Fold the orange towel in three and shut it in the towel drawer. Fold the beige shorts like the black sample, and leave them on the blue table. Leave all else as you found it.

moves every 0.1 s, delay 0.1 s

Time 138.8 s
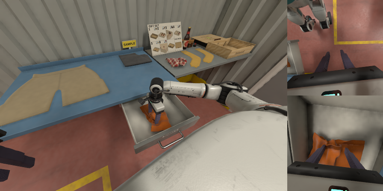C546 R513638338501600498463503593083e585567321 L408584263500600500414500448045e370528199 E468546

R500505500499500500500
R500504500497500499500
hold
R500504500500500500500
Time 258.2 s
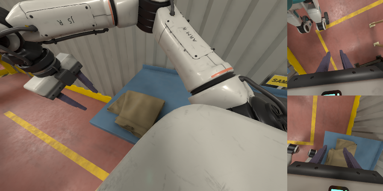C541 R441567324512594532534466588070e502496332 L394575217500600500438500422040e395528145 E448541

hold
hold
hold
hold
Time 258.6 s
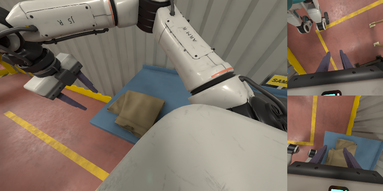C541 R441567324512594532534466588070e502496332 L394575217500600500438500422040e395528145 E448541

hold
hold
hold
hold
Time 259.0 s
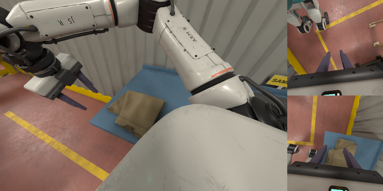C541 R441567324512594532534466588070e502496332 L394575217500600500438500422040e395528145 E448541

done
